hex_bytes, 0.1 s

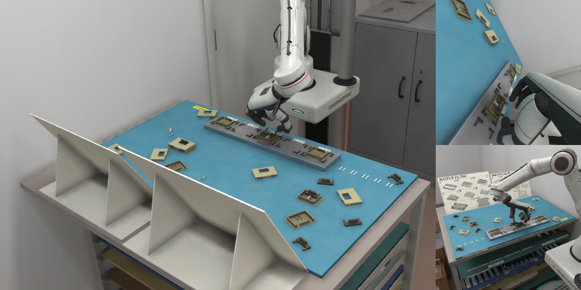R 118 851 1576, 26 91 32, -76 -1 65, 28, tips 23 32 155, 23 101 157, 9 62 105, -14 57 94, -30 56 84. Base. Camera 904, -4 50 87, 100 7 0

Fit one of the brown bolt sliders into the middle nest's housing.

80C7FF814800800800CC3800800800800800800800800800800800800800800800800800800
